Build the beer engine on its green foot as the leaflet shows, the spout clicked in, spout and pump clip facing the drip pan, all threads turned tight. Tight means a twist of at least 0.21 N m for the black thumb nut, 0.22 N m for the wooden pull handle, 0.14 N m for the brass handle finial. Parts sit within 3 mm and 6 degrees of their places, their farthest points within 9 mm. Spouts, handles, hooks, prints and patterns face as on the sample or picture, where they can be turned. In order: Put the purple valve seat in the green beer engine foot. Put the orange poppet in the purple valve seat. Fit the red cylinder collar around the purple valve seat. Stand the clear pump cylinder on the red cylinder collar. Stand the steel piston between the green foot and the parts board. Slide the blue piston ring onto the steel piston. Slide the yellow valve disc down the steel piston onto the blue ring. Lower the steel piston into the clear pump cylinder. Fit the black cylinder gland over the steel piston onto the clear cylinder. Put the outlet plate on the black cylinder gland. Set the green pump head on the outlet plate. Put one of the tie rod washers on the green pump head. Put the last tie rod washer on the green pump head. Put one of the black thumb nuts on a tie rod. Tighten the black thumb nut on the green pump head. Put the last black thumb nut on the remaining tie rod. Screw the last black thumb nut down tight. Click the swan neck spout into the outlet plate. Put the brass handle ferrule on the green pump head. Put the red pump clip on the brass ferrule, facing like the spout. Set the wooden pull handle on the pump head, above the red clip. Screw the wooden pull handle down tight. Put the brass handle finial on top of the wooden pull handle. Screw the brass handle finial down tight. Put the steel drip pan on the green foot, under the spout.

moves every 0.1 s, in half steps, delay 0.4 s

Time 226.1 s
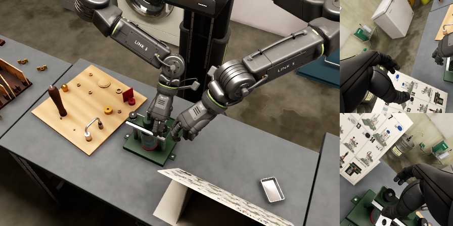C554 R500700385500600500463500407056t513505604i520573605m506574605r492534556l482533550e448625441 L516665357500600500592500540050t512492604i520430606m505429605r492466556l482467550e603603397

R499504502501408498500t501510499i500495500m500494499r500500499
R499500504501382498500t500501500i500498500m500498500r499500500l500500501e447498529
R498500506501374498500t500505500i500497500m500497500e462490521
R497498503499386497500t499498500i500499500m500500501
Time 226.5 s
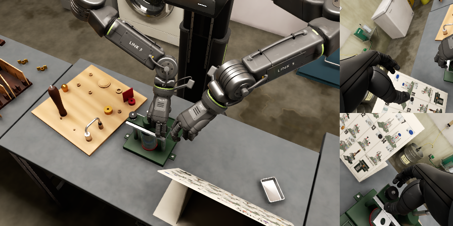C554 R500703385499600500482500402042t513512604i520567605m506568605r492534555l482533550e445625442 L516665357500600500592500540050t512492604i520430606m505429605r492466556l482467550e603603397

R498494499497404497500e497486501
R499492496495420496500t500498500
R501494498497418497500r501500500
R499498502499402497500
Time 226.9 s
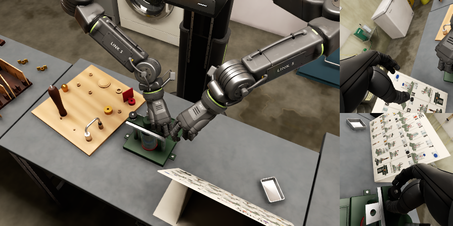C554 R499704386499600502554503416033t513517604i520563605m506563605r491533556l482533550e437624447 L516665357500600500592500540050t512492604i520430606m505429605r492466556l482467550e603603397

R499498504501386498500
R501498504499374496500
R503496505499380496500
R504496506499418496500
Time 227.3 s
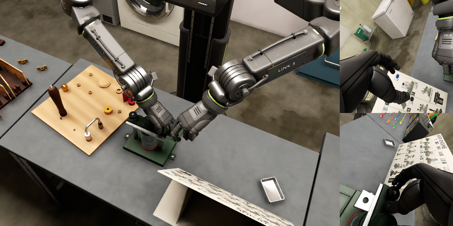C554 R499703385498600501584502446035t513516604i520563605m506564606r492534556l482533550e436626448 L517665357500600500592500540050t512492604i520430606m505429605r492466556l482467550e603603397

hold
hold
R496498505499496502500t500503500i500497500m500495499
Rt500509500i500491500m500490499
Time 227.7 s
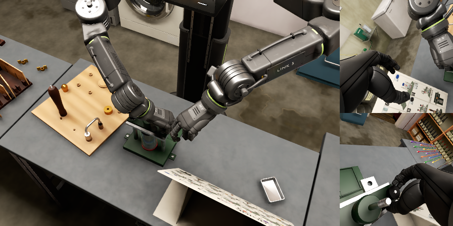C554 R499703385500600500599500513035t513516604i520563605m506564606r492534556l482533550e446640445 L516665357500600500592500540050t512492604i520430606m505429605r492466556l482467550e603603397

Rt500502500i500498500m500498500
Rt501509498i500496499m499497499r500500499l500500499
Rt501518495i499492498m499492497r500500497l500500498
Rt503527490i499487496m499486495
